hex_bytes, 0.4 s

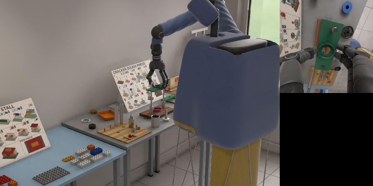R 119 879 2764, 4 100 -3, 85 -5 -53, 54, tips 0 -39 176, 15 40 178, -15 35 178. Base. Camera 1815, 0 32 95, 100 0 0

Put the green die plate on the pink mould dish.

8007F0B79800800800BF3800800800800800800800800800800800800
